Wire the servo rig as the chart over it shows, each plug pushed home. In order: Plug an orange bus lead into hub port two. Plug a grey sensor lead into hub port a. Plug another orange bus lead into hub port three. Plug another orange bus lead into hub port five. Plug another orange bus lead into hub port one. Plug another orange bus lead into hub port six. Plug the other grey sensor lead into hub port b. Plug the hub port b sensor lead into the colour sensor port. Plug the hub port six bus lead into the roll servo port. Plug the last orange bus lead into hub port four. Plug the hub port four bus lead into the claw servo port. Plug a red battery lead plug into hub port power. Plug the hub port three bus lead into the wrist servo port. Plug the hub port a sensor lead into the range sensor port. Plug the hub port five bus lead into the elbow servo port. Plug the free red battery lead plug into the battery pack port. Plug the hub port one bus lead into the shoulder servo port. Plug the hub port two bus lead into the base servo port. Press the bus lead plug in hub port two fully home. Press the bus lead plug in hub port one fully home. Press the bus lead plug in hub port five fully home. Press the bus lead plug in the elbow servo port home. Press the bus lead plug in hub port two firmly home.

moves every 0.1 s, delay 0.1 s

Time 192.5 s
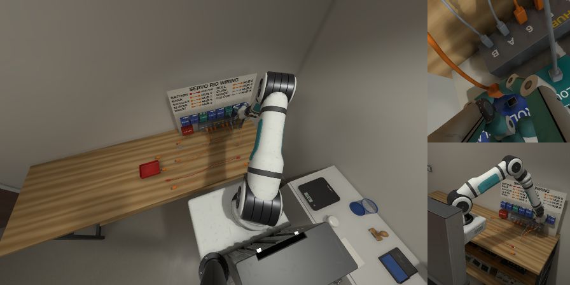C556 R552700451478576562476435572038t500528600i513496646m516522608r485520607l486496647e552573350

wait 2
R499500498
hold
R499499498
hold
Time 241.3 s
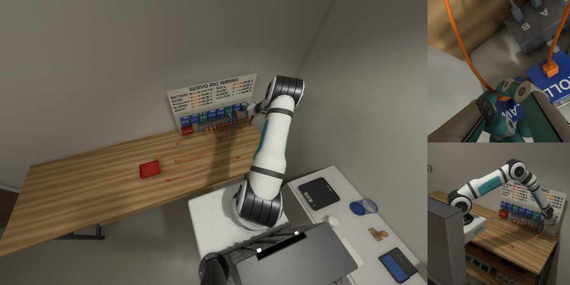C556 R568698456479576562476434572038t500528600i509497648m516522608r485520607l491497648e560576350

Ri493503496l508503495
Rl506502496
R499499501
R499499502
R498498504
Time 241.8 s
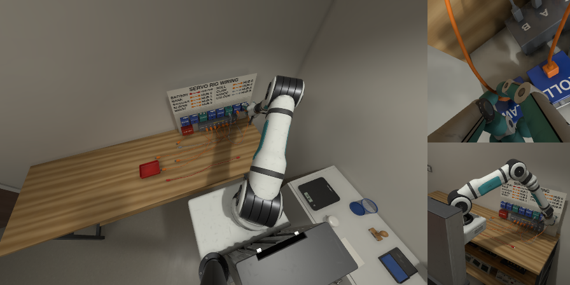C556 R568698456479576562476435572038t500528600i508498647m516522608r485520607l491498647e560576350

R497498506
R496498508
R495498509i500502499l502502499
R495498510i500505498l503505497
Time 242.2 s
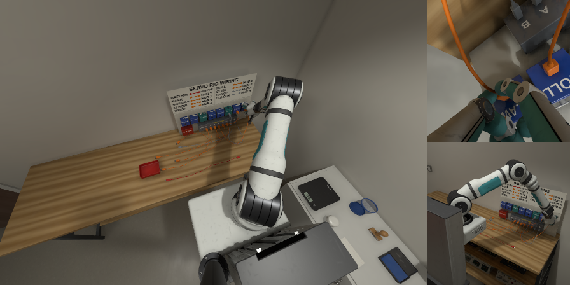C555 R567698458479576562476435572038t500528600i508495647m516522608r485520607l491495648e559577351

R495499510i501509498l505508496
R495499510i499511497l506512494
Ri497511497l508513494
Ri495512496
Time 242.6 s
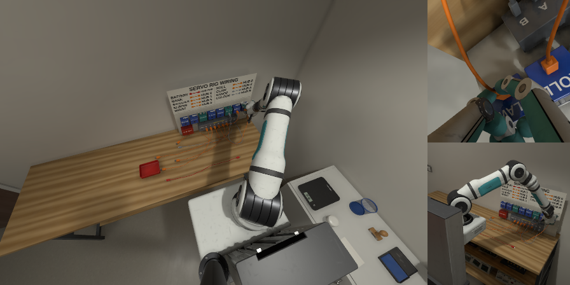C555 R566697460479576561476435572038t500528600i509494647m516522608r485520607l492494647e559578352

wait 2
R496498508
hold
R497499506
R497499504
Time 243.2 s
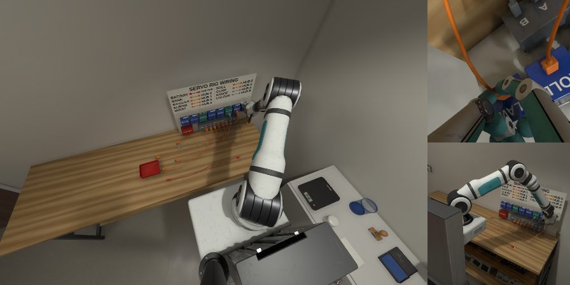C555 R566697460479576561476435572038t500528600i509495647m516522608r485520607l492495647e559578352

R498499502
R499499500
R499498499
R499498499
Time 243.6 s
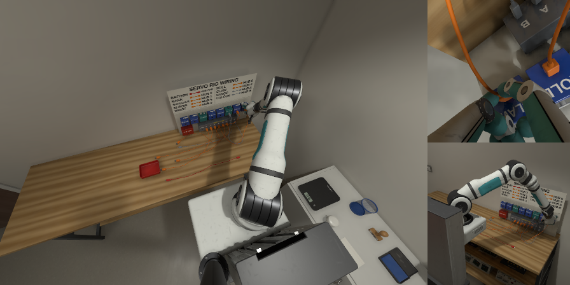C555 R567698458479576562476435572038t500528600i509499646m516522608r485520607l492500646e559578351

R499497499i497496500l501495500
Ri495493500l502492500
Ri493492499l503490500
Ri491494498l505493499
